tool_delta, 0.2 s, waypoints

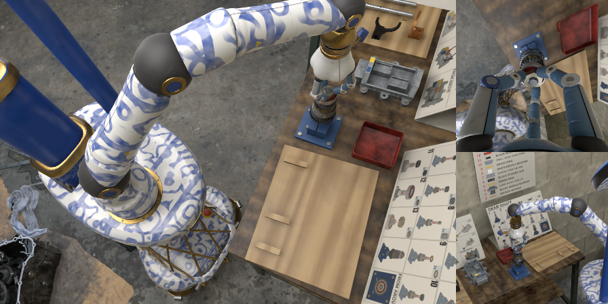R 145 718 464, 2 100 -1, 20 -1 -98, 25, tips 0 -20 146, 22 5 146, -12 15 146. Base. Camera 919, -12 91 40, 99 13 0

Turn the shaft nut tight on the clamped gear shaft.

R501501500500500501501t500499500i501501500m499500500 B500500500
